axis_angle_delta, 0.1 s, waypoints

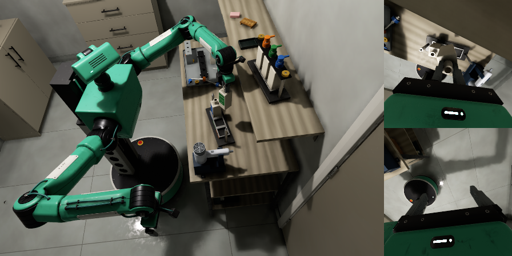R 403 -566 330, 0 0 -100, 0 -100 0, 110. L 629 100 315, 0 0 -100, 42 -91 0, 23. Base. Camera 650 -773 1250, -15 55 -82, 99 11 -10

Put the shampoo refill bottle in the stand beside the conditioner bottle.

right position: 0.0 0.1 0.0; rotation: -0.68 -0.73 -0.11 0.1
left position: -1.6 -1.7 -6.2; rotation: 0.00 0.00 -1.00 16.2; gripper: 1.7
base: 0.0 -0.1 0.0
